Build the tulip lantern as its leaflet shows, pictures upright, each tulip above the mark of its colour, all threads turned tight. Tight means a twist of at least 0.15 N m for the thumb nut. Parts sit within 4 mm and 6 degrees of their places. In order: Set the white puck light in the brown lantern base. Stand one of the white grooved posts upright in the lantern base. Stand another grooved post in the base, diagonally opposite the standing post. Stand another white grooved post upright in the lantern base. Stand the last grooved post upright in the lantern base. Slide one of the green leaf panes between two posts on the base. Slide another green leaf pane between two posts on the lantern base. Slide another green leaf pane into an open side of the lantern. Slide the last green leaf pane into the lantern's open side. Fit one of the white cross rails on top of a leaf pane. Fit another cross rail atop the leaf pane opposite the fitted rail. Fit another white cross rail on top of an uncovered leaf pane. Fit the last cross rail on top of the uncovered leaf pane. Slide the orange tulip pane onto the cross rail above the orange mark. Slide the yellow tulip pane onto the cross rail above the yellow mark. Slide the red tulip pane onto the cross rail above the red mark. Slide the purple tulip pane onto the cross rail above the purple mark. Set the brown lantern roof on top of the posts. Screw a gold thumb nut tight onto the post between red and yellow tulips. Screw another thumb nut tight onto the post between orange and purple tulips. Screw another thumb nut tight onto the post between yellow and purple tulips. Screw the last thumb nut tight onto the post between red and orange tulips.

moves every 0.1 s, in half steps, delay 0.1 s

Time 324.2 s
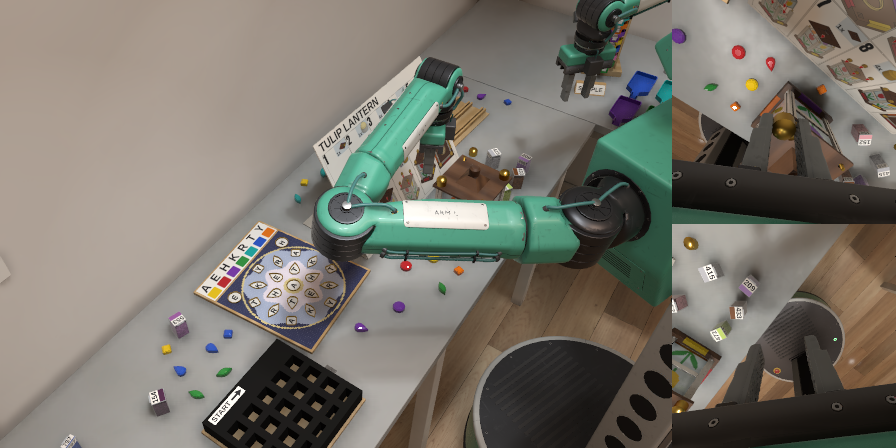C547 R635732569500600500598500522040e719671607 L553740522500600500512500599022e503699445

L587508570
L580514566
L572520558
L553524541
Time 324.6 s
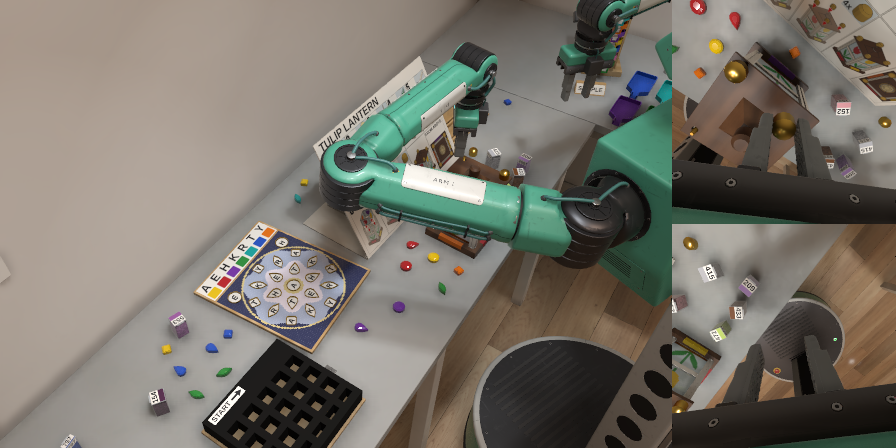C547 R636732569500600500598500522040e719671607 L571743537500600500512500599022e506698470

L533522525
L514512508
hold
L501498498
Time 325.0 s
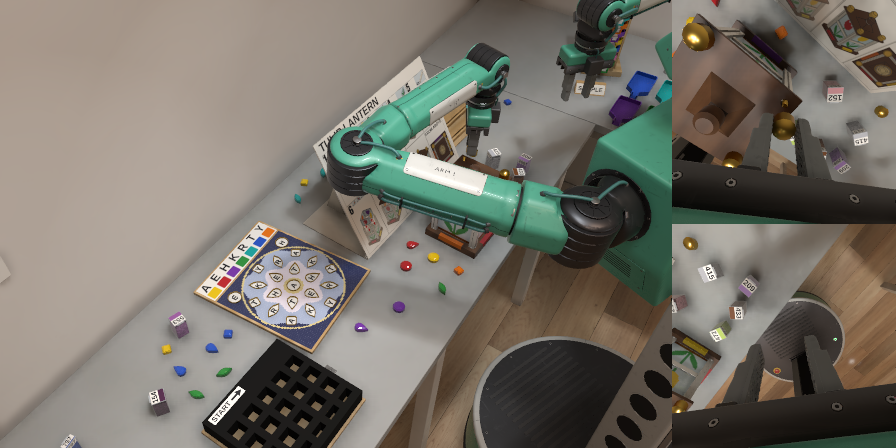C547 R636732569500600500598500522040e719671607 L575747540500600500512500599022e508699475

hold
hold
L498502499
L494504498
L492506498
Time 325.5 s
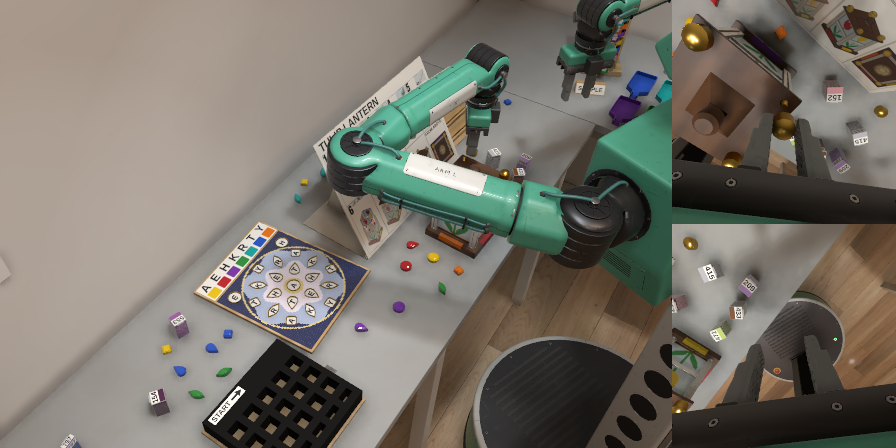C547 R636732569500600500598500522040e719671607 L575747540500600500512500599022e508700475

L492506498
L492506498
L494508498
L496508499
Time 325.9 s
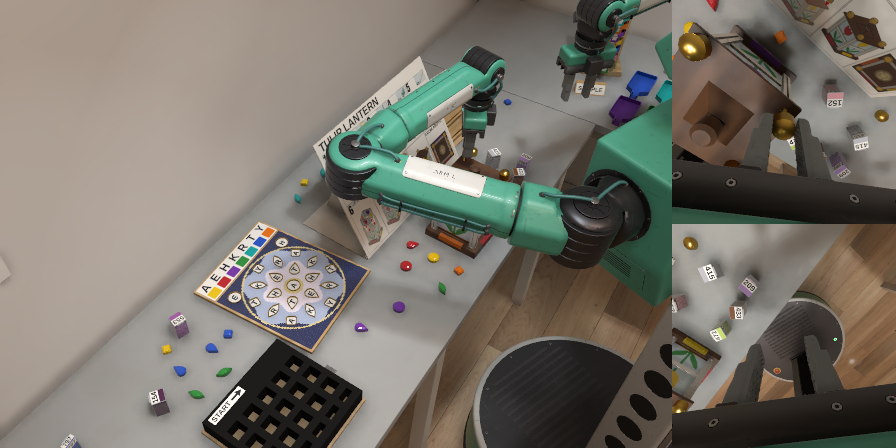C547 R636732569500600500598500522040e719671607 L573749540501600500512500599022e507701474

L498508499
L501508498
L502510499
L502508499
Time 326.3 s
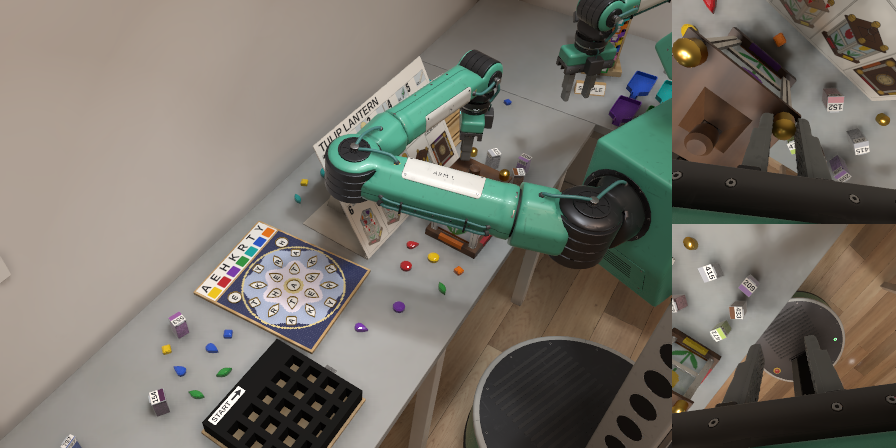C547 R636732569500600500598500522040e719671607 L572751540500600500512500599022e507702474

L501506496
L501498498
hold
hold
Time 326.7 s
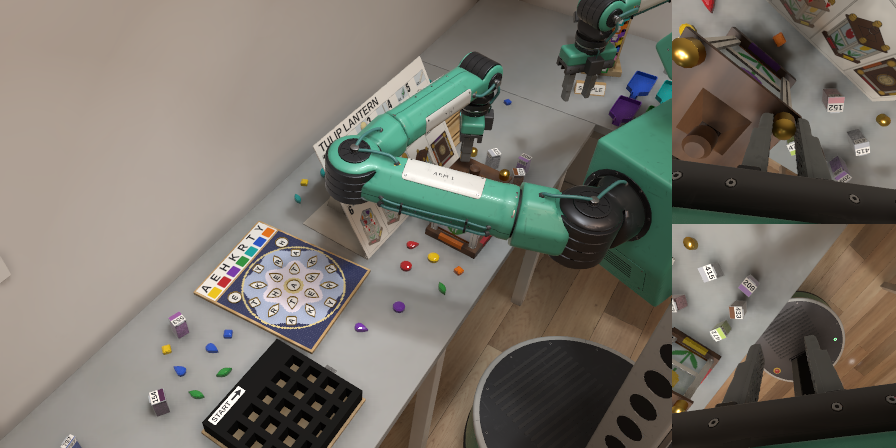C547 R636732569500600500598500522040e719671607 L572752540501600501512499599022e507702474

hold
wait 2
L501500496
hold
hold
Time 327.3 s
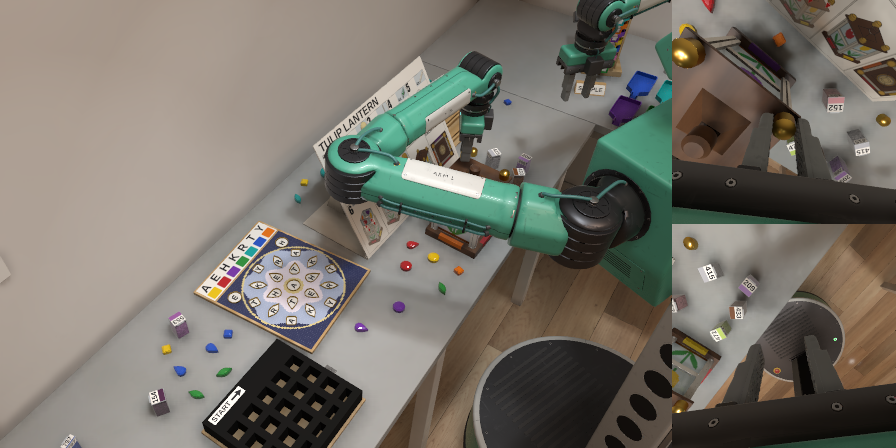C547 R636732569500600500598500522040e719671607 L572752540501600501512499599022e507702473

hold
L501500498498534501500
L501500498498568501500
L501500498500590500500
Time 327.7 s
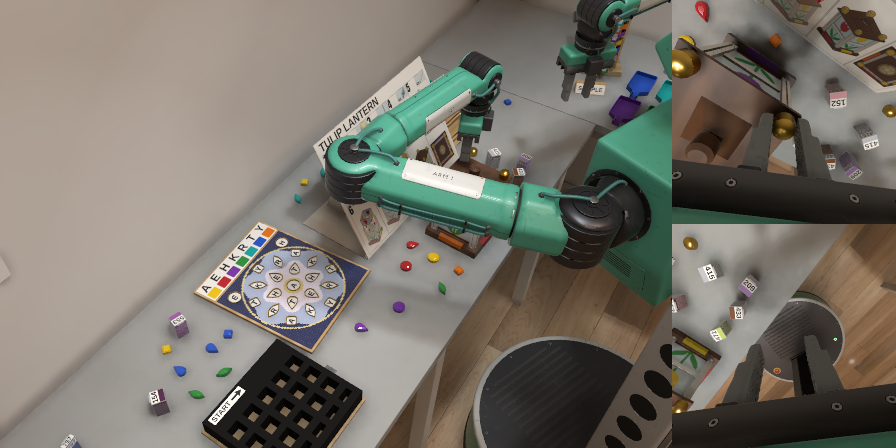C547 R636732569500600500598500522040e719671607 L572752540500600500529500596022e507703474

L501500498500604500500
L501500498500608500500
L502500499500608500500e503502505
L501500498499610502500
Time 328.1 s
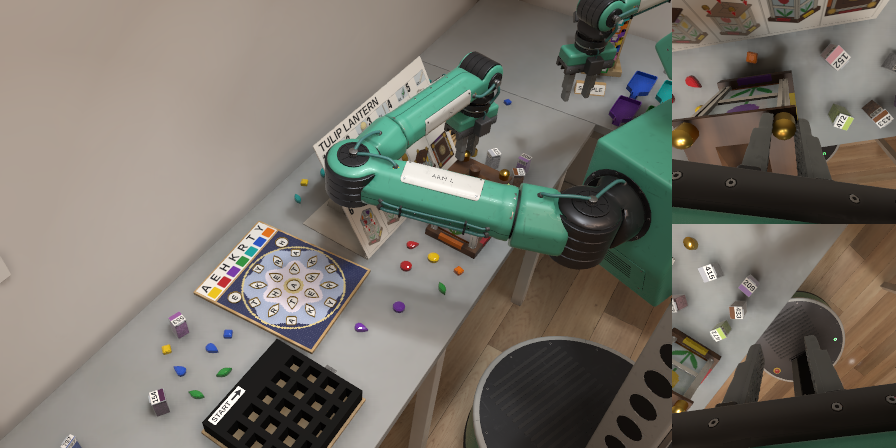C547 R636732569500600500598500522040e719671607 L572752540500600501592500539022e507705474

L501500498500610500500
L501500498500608500500
L501500498500608500500
L501500498500610500500e500504500
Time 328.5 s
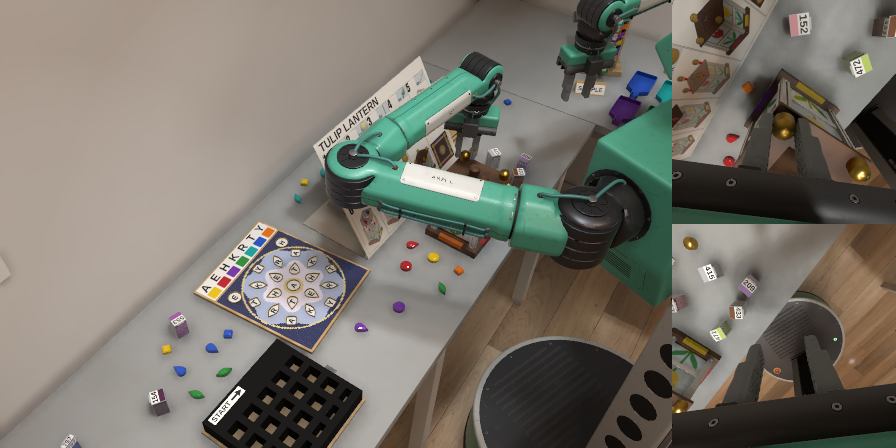C547 R636732569500600500598500522040e719671607 L572752540500600501591500459022e507706474

L501500498500610500500
L501500498500610500500
L501500498500610500500
L500500500500610500500
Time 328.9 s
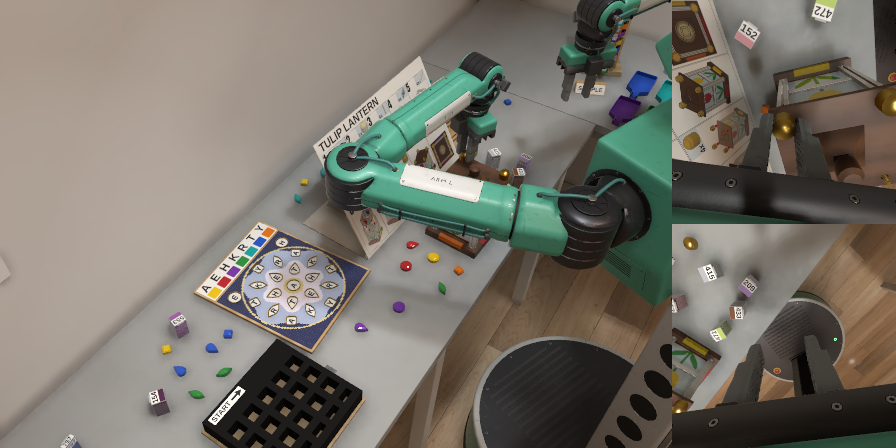C547 R636732569500600500598500522040e719670607 L572752540501600501531501405022e507708474

L502500501500610500500e499504502
L502500499502608501500
L502500499502608501500
L500500500501610498500
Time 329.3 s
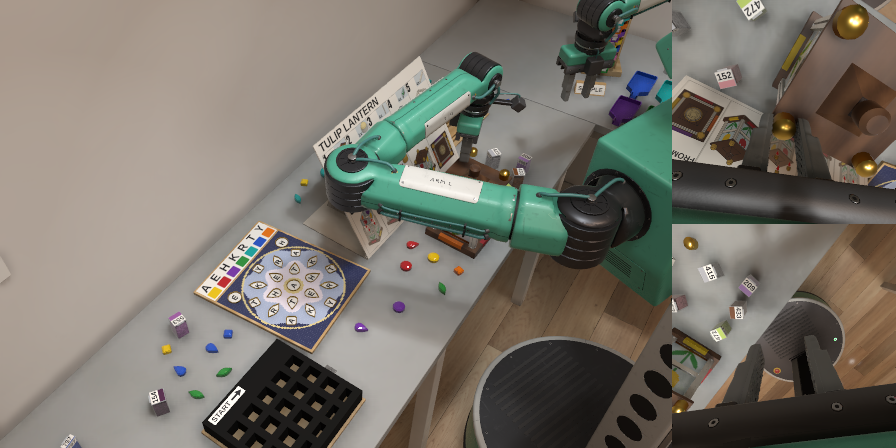C547 R636732569500600500598500522040e719670607 L573752540501600501451501413022e507709474

L500500500501610498500e499504498
L502500499500610500500
L502500499500610500500
L502500499501608498500
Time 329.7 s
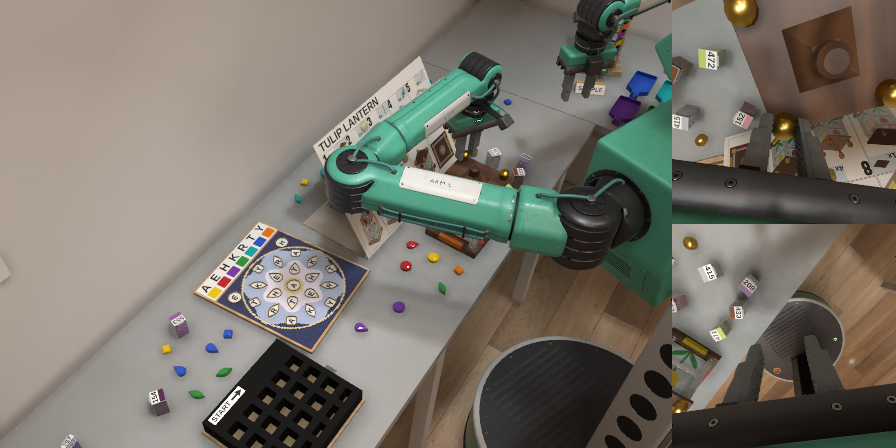C547 R636732569500600500598500522040e719671607 L572752540501600500403501477022e507709475

L501500498501606498500
L502500499501596498500e500500500
L502500499500574500510
L502500499500514500500
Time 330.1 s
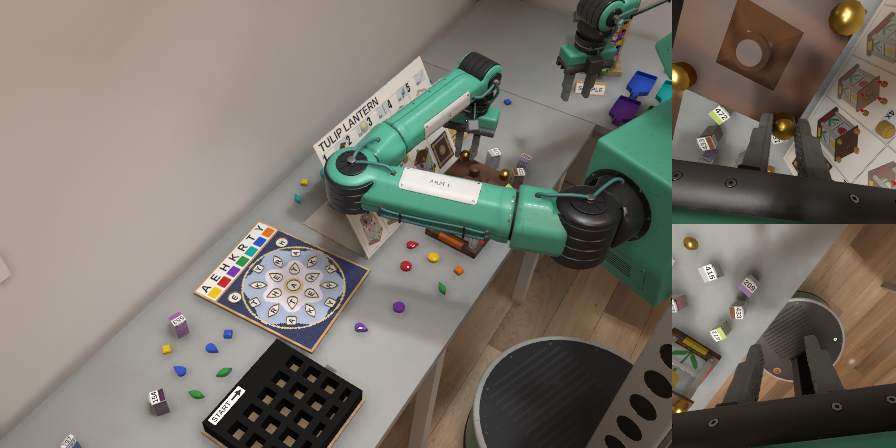C547 R635732569500600500598500522040e719670607 L572752540500600500411500545022e507710475

L502500499501452498500
L500498500502412499500
L501498498502394501500
L501498498500388500500
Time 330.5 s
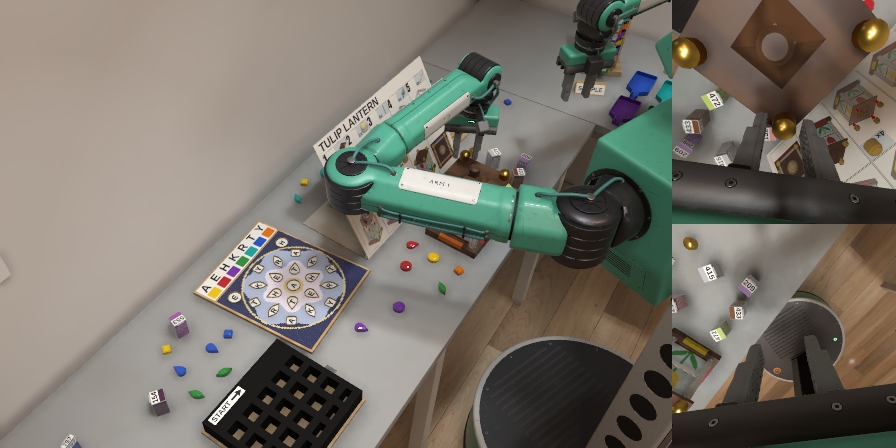C547 R636732569500600500598500522040e719670607 L572752540501600501400501492032e507710474

L501498498500388500500e500490500
L501498498500388500500
L502498499500388500500
L502498499500388500500
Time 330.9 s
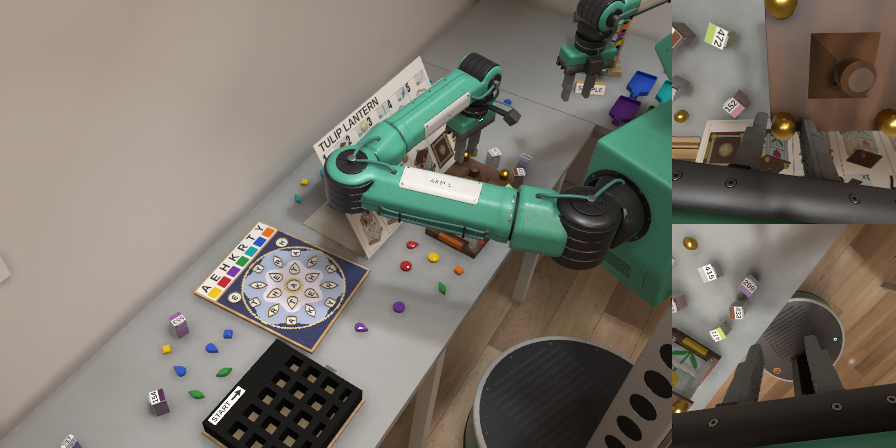C547 R636732569500600500598500522040e719671607 L573752540501600501440501420032e507709474

L501500498500386500500
L501498498500386500500e499494498
L501498498502388501500
L501498498502388501500
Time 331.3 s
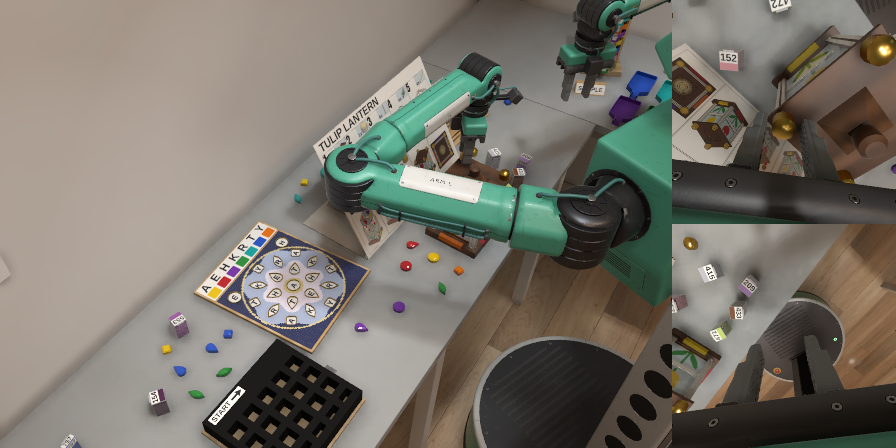C547 R636732569500600500598500522040e719670607 L572752540501600501522501402032e507707474

L501500498500388500500e500494500
L501498498500388500500
L502498499500388500500
L502498499500388500500
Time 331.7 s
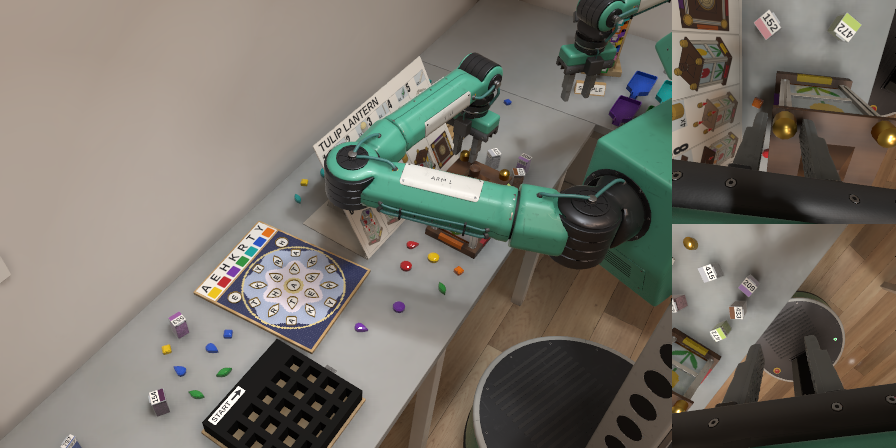C547 R636732569500600500598500522040e719671607 L572752540500600501587500452032e507706474

L501498498500388500500e500492500
L501498498500388500500
L501498498500388500500
L501500498499388502500
